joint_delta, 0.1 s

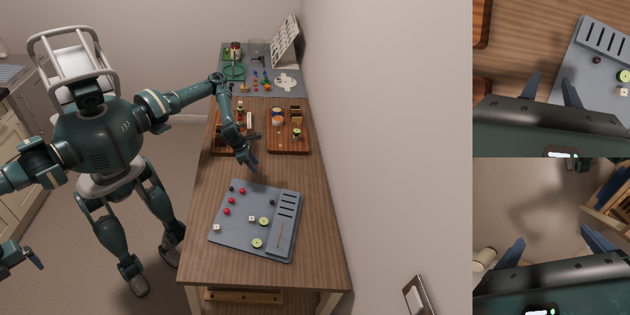R joints 145 87 -122 115 102 -109 29, 333 -417 233, 0 0 -100, 0 100 0, 110. L joints 76 91 -85 126 -125 75 79, 399 448 97, 39 31 -86, 61 -79 0, 43. Torso joints 394. Base. Camera 976 -233 1011, -51 50 -70, 70 72 0

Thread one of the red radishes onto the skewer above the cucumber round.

L487424506527474553572500 B500500500
